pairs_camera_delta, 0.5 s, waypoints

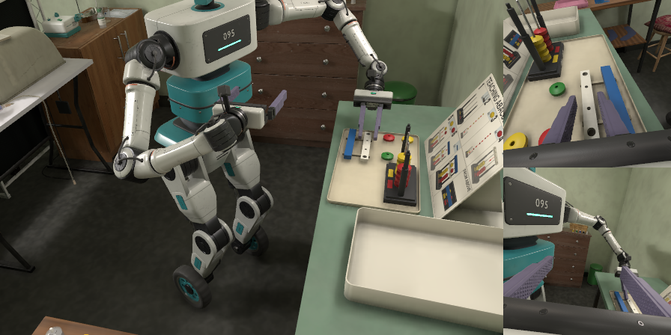R 21 -203 1201, 36 -51 79, 93 14 -33, 128. L 397 -110 1492, -21 92 -33, -96 -12 27, 39. Base. Camera 1645, -6 -81 -58

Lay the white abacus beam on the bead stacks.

L: position x=-7 y=+31 z=-11 rotation rx=+0.0 ry=-0.4 rz=-0.2 grip=-25 | base forward=+0 left=+0 turn_left=+0.0
